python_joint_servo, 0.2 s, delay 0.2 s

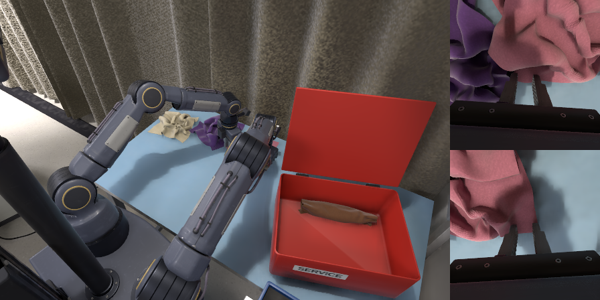R joints -15 66 -2 56 -21 63 20, 628 -60 14, 3 0 -100, 7 -100 0, 24. L joints -8 65 3 55 -25 66 3, 633 104 15, 0 0 -100, -31 -95 0, 24. Torso joints 515. Base. Camera -23 -434 868, 53 45 -72, 65 -76 0
right.servo_j([-0.260, 1.154, -0.028, 0.970, -0.365, 1.098, 0.350])
right.gripper.move(0.024)
left.servo_j([-0.148, 1.135, 0.058, 0.953, -0.438, 1.150, 0.057])
left.gripper.move(0.024)
torso.move(0.515)
base.move(0.000, 0.000, 0.000)

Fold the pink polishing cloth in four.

right.servo_j([-0.258, 1.164, -0.029, 0.965, -0.365, 1.094, 0.350])
left.servo_j([-0.145, 1.146, 0.057, 0.948, -0.439, 1.144, 0.055])
